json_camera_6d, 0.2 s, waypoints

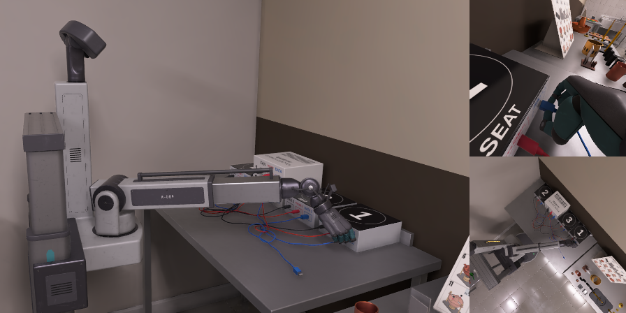R 386 298 1581, 28 82 50, 52 30 -80, 0, tips 15 36 104, 19 60 103, 7 32 70, -8 28 64, -17 31 56. Base. Camera 683, 3 -97 -24
{"arm": {"position": [0.386, 0.298, 1.581], "rotation": [0.804, -0.486, 0.343, 0.524, 0.304, -0.796], "gripper": 0.000, "thumb": [0.015, 0.036, 0.104], "index": [0.019, 0.060, 0.103], "middle": [0.007, 0.032, 0.070], "ring": [-0.008, 0.028, 0.064], "little": [-0.017, 0.031, 0.056]}, "base": [0.000, 0.000, 0.000]}

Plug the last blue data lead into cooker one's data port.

{"arm": {"position": [0.394, 0.298, 1.588], "rotation": [0.800, -0.488, 0.350, 0.531, 0.303, -0.792], "gripper": 0.001, "thumb": [0.020, 0.057, 0.089], "index": [0.024, 0.039, 0.088], "middle": [0.007, 0.032, 0.070], "ring": [-0.009, 0.029, 0.063], "little": [-0.016, 0.031, 0.058]}, "base": [0.000, 0.000, 0.000]}
